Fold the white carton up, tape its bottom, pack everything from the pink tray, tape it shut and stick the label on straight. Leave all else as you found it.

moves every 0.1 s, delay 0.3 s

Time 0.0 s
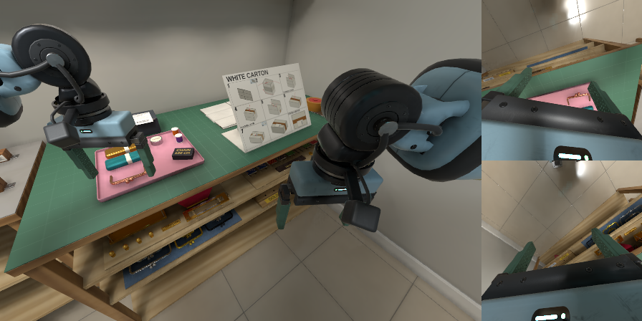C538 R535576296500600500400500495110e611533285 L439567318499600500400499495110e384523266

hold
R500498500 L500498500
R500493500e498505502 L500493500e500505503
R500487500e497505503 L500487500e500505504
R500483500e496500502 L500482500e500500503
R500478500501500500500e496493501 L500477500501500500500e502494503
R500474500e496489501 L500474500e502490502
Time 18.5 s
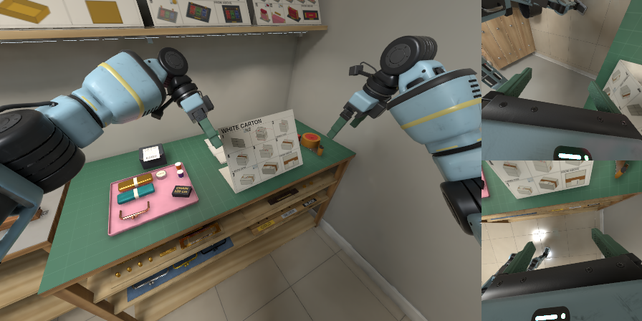C538 R580569370483595526584500555110e608563297 L486570350549580466479549584110e426539300

B543462519
B544462519
B544462519
B543463518
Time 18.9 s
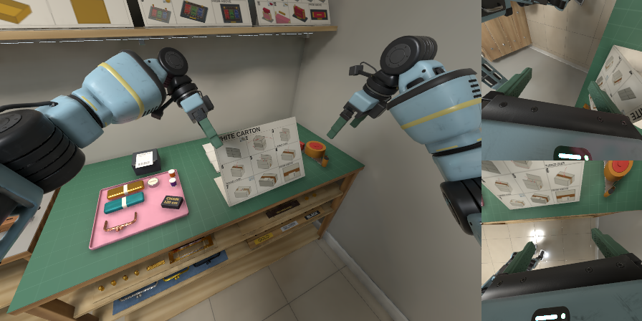C538 R580569370483595526584500555110e608563297 L486570350549580466479549584110e426539300

B542463518
B541463518
B541464517
B540466517
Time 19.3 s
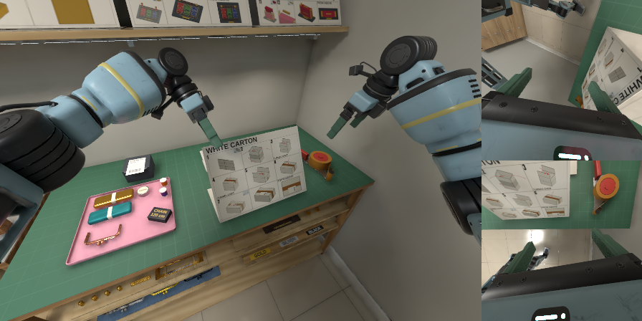C538 R580569370483595526584500555110e607563296 L486570350549580466479549584110e426539300

B538467516
B536468515
B534470514
B531472514
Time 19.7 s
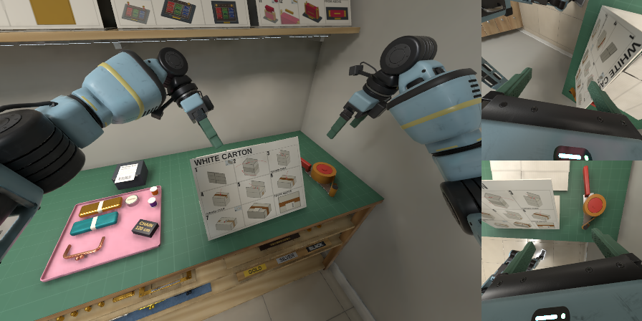C538 R580569370483595526584500555110e607563297 L486570350549580466479549584110e426539300

B529474513
B527477512
B524479510
B521481509
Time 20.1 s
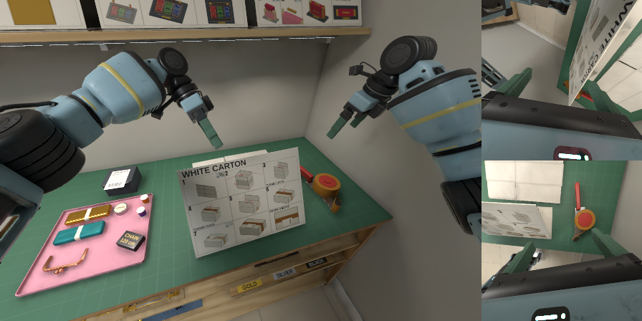C538 R580569370483595526584500555110e607563296 L486570350549580466479549584110e426539300

B518484508
B514487506
B511490505
B508493503
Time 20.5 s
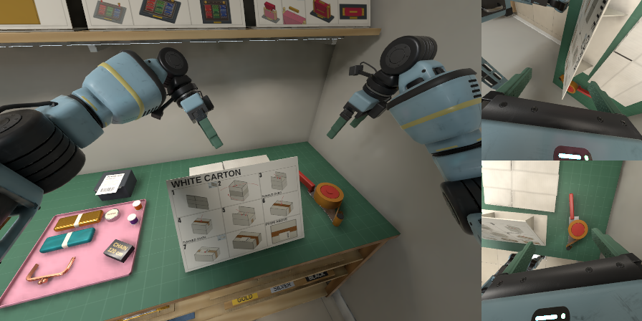C539 R580569370483595526584500555110e608563296 L486570350549580466479549584110e426539300

B505496502
hold
hold
hold
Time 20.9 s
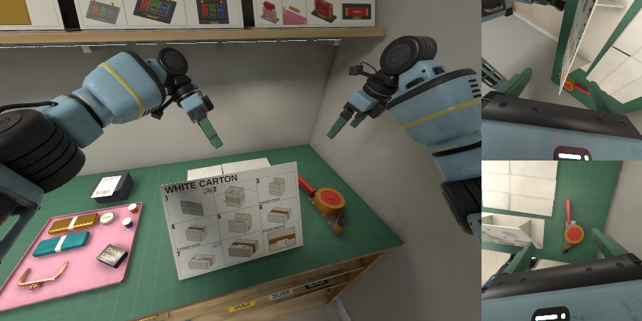C538 R580569370483595526584500555110e607563296 L486570350549580466479549584110e426539300

hold
hold
L502508500500500500492
L504517498500500500468
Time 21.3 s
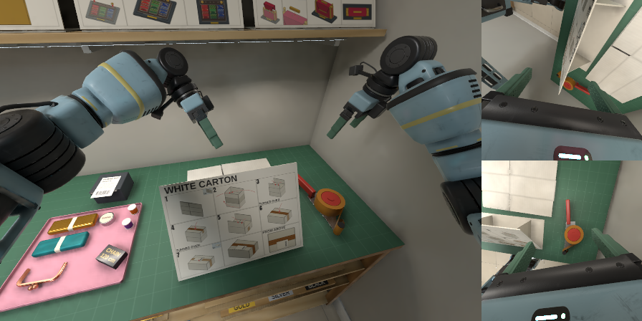C538 R580569370483595526584500555110e608563297 L486570350549580466479549584110e427539300

L508530496
L512540495500499500473
L514545493
L514543492500500500496e497520500
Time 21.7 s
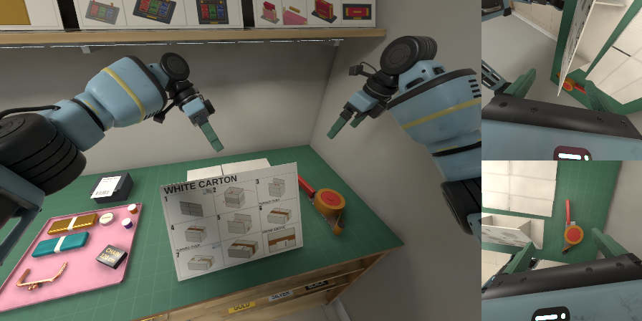C538 R580569370483595526584500555110e608563297 L486572350549580466479549584096e426541300

L515535491e499515499
L514526491e500512499
L511518493
L507511495
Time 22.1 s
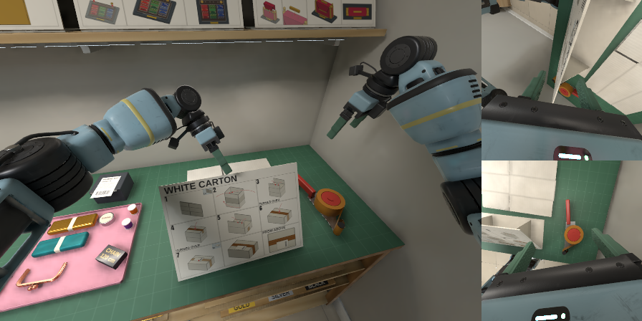C538 R580569370483595526584500555110e608563297 L492592346549580465478550584060e424551300

hold
L500501500
hold
L500500500500500500460
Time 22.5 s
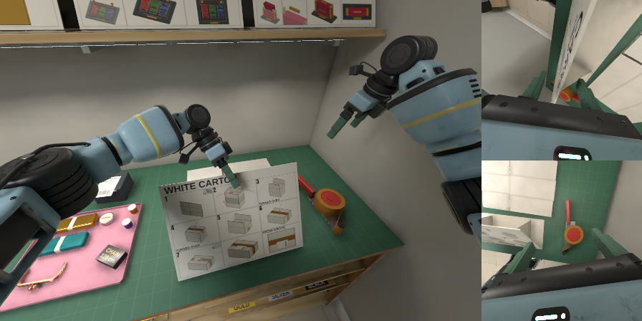C538 R580569370483595526584500555110e608563297 L497600344549580465479549584060e424556301

L500500500500500500460
L500500500500500500460
L500500500500500500461
hold
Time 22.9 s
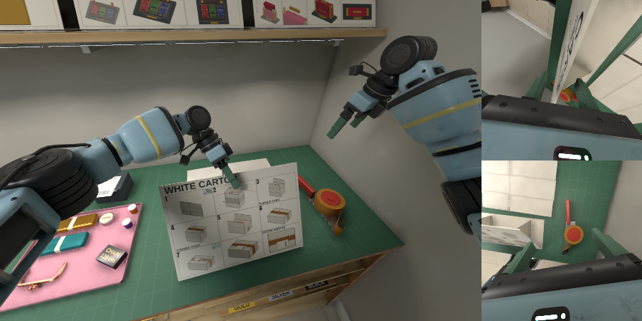C538 R580569370483595526584500555110e608563297 L497601343549580466479549584046e424556300

hold
hold
hold
hold
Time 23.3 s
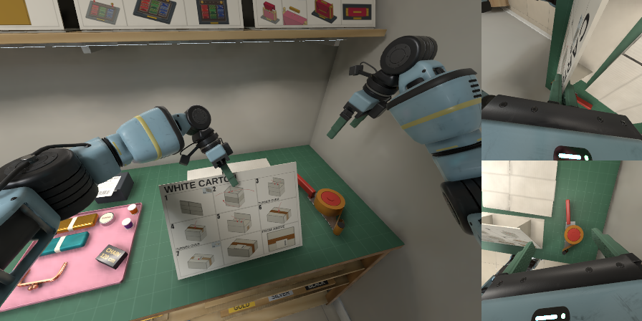C538 R580569370483595526584500555110e608563297 L497601343549580466479549584003e424556301

hold
L500493500
L500483500
L499467500500499500500
L495457500500498499500
L481458502500493499500e479478495
L467468502499487499500e463482489
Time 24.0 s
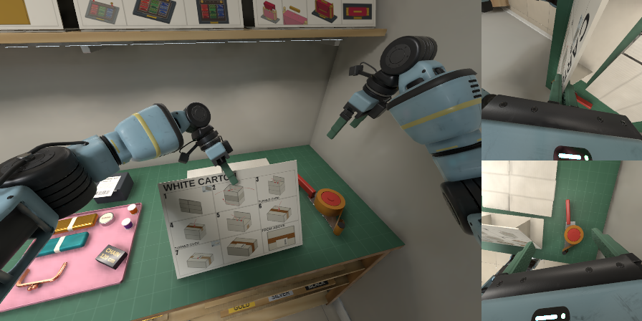C538 R580569370483595526584500555110e608563296 L497599343549580466478549584003e424554300

L457482503499484500500e454491484
L453490504499483500500e453497481
L452495504499482500500e455499479
L453493503500482500500e458498476
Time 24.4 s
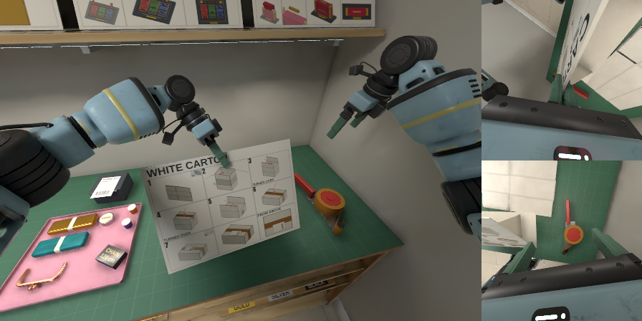C538 R580569370483595526584500555110e607563297 L489582344553580472469549581003e414546298

L452495502499482500500e461498473
L451496501499482499500e464499473
L450496501499482499500e466499471
L450496500499483500500
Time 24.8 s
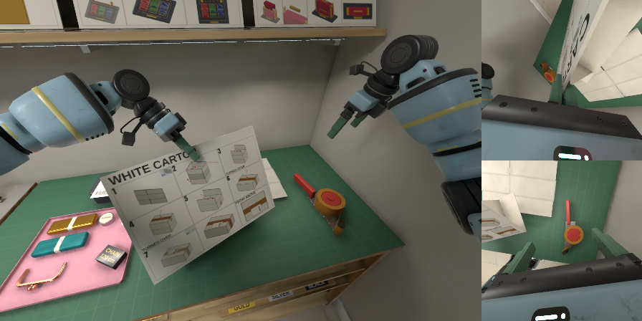C538 R580569370483595526584500555110e608563296 L469578345558580488447549570003e394544288

L449497498499483500500
L449498497500482500500
L448498496500482500500
R500501500500500500488 L447498495499482499500e478499467
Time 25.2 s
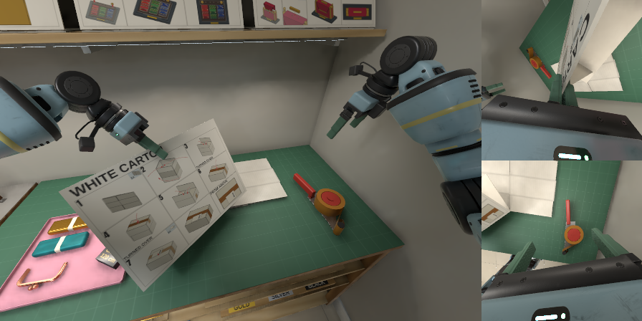C538 R580569370483595526584500555110e608563297 L450577346560580502432549554003e379544276

R501507500 L447499494499482499500e480499465
R501516500499500499463 L447500493500482500500e482501465
R502529501498500499500 L446499493500482500500
R503542502497500499476 L446500493499482499500
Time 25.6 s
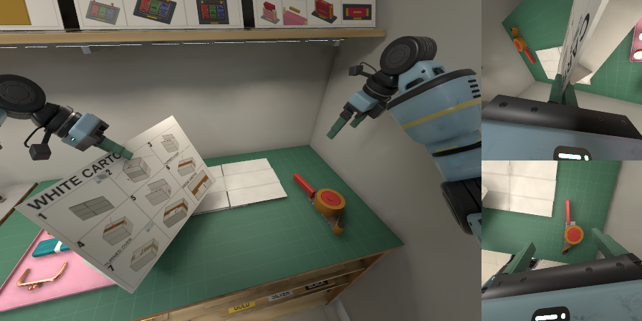C538 R580569370483595526584500555106e608563297 L424576344556580521419549531003e368545261

R504547503498500498500 L448499494500482499500
R504549502498500498500 L451499494500484500500
R503550501497500498500 L464499495500488500500
R503550502497501498500 L478499497500492499500
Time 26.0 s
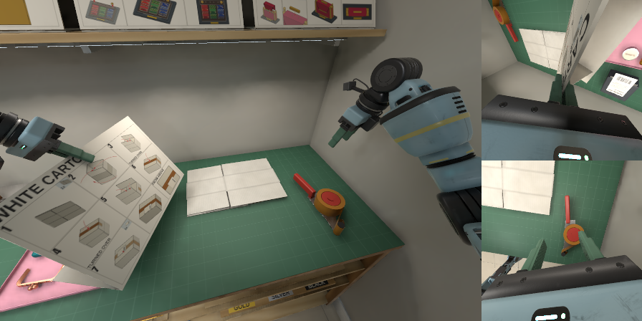C538 R581582371484596524584500555060e609569295 L400576341548580535413549506003e361546247

R504551503497501498500e499516494 L490499499
R504550502497500499500e498514495
R504548502498500499500e495514496 L501499500500500500500
R503544502498500498500e493513497
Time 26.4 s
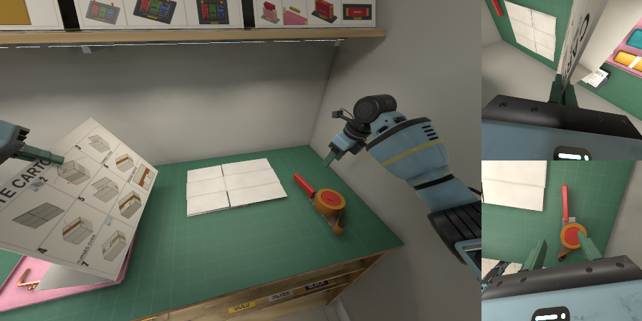C538 R582604372487597520584500554060e608579292 L383576339540580544414549489003e359547239

R502534501
R501521501499500499500
R501508501
R500502500
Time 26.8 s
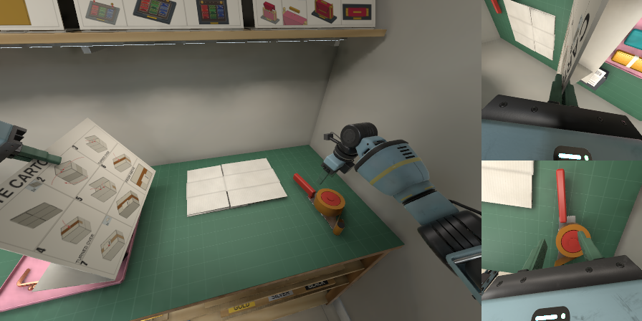C538 R584625373490598515584500554060e606585290 L383576339540580544414549489003e359547239

hold
hold
R498505504
R496512510
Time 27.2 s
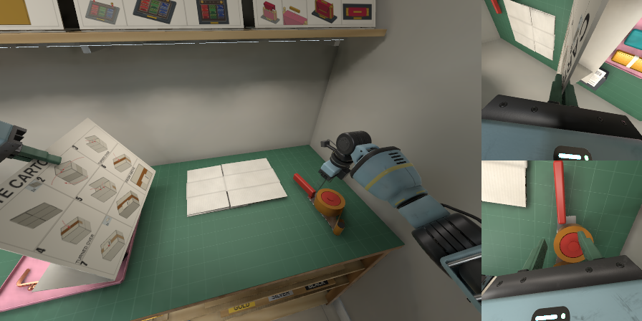C538 R584631373491598515584500554060e605587290 L383576339540580544414549489003e359547239

R492523518500501500500
R491530523
R491533520
R494531513
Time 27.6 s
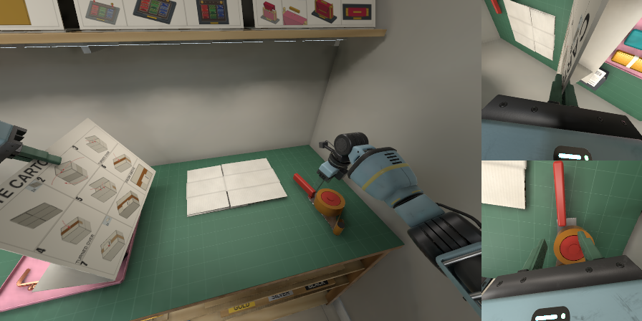C538 R583634375490598514584500554060e602587291 L383576339540580544414549489003e359547239

R498528506
R500524503
R500517502
R500510500
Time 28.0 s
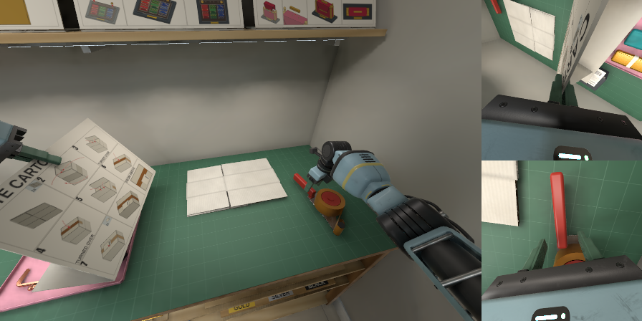C538 R580647383490599514584501554060e589585298 L383576339540580544414549489003e359547239

R501505500
hold
R500500500
R499500500500500500460
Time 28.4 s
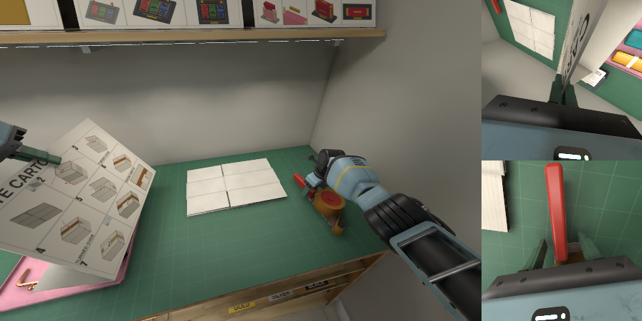C538 R579655383491599514584500554060e583584300 L383576339540580544414549489003e359547239

R500500500500500500460
R500500500500500500460
R500500500500500500460
R500500500500500500471
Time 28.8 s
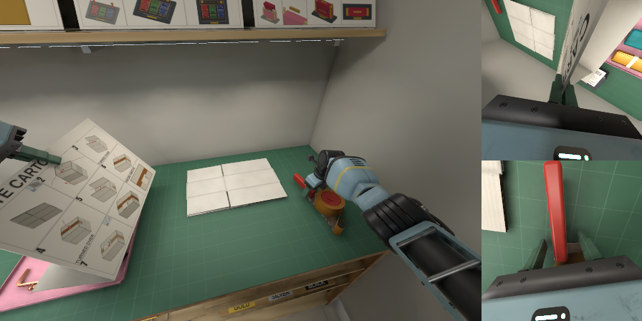C538 R580656383491599514584500553058e582584300 L383576339540580544414549489003e359547239

hold
hold
hold
R499495498500499500500
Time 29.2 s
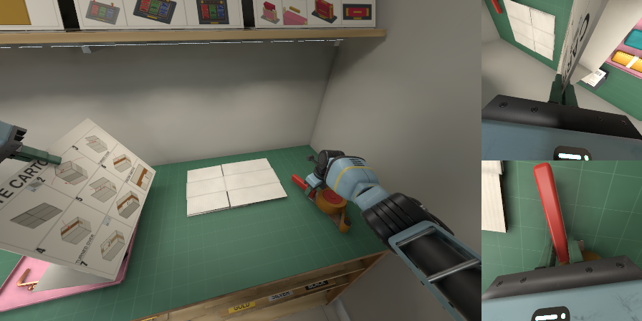C538 R580656383491599514585500553022e582584301 L383576339540580544414549489003e359547239

R497490493500497500500
R494491483500492500500
R490494474500487500500e530519479
R487496468499484500500e529517478
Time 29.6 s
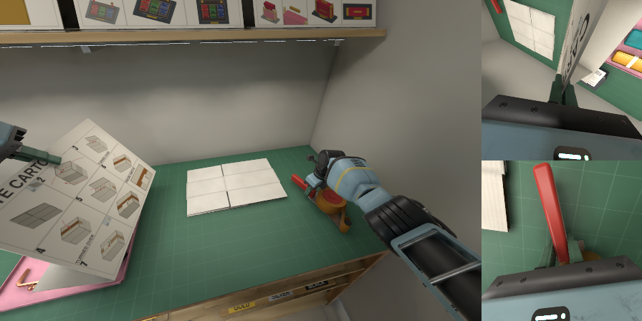C538 R579655383490598515584500554022e584585299 L383576339540580544414549489003e359547239

R485496465499482500500e526514479
R485499463499480499500e522512479
R486498464499480499500e519509481
R487498466499481500500e517507483
